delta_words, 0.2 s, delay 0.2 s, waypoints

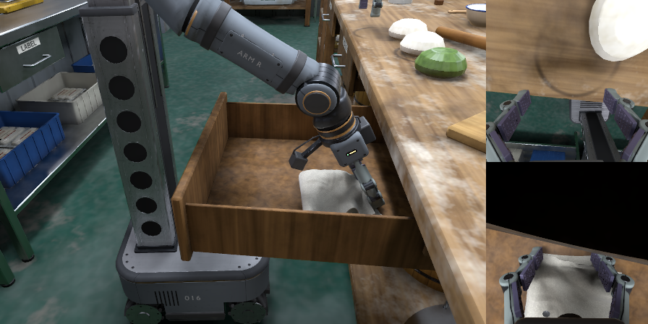R 223 419 557, 49 87 6, 8 3 -100, 78. L 355 225 1128, 0 100 0, 1 0 -100, 106. Camera 1079, -1 54 84, 100 3 0

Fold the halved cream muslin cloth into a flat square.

R down 4 away 4 tipaway 0 open 1 L right 0
